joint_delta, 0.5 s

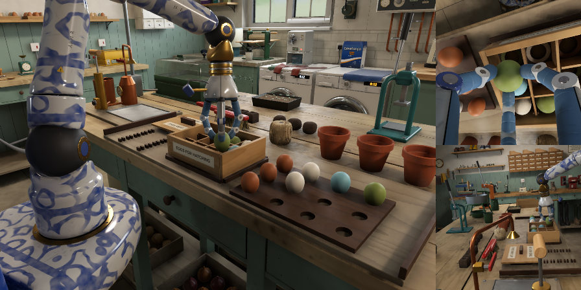R joints -22 16 -57 108 5 67 -63, 375 -198 119, -15 -8 -98, 88 43 -17, 33, tips 0 -24 146, 21 12 147, -21 12 147. Torso joints 484. Base. Camera -300 -538 386, 83 43 -36, 46 -89 -2

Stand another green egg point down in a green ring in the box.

R506512503522517469486485t500506498i493496497m507496497 B500500500
